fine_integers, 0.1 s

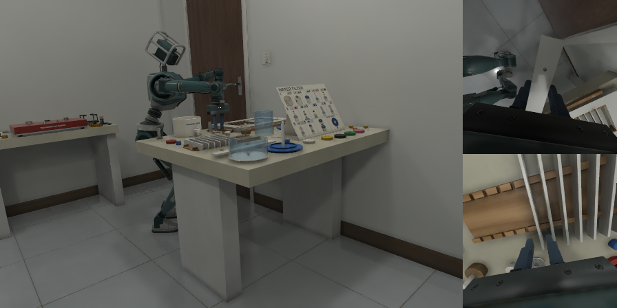R 401 -649 816, 0 1 -100, -86 -52 0, 26. L 400 201 912, 0 0 -100, 99 -14 0, 35. Base. Camera 447 -2347 1055, 1 97 -22, 100 -2 -6
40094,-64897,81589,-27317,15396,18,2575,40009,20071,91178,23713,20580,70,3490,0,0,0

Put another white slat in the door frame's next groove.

40093,-64893,81089,-27332,15419,-10,2575,40023,20044,91198,23706,20567,55,0,-17,-1,0
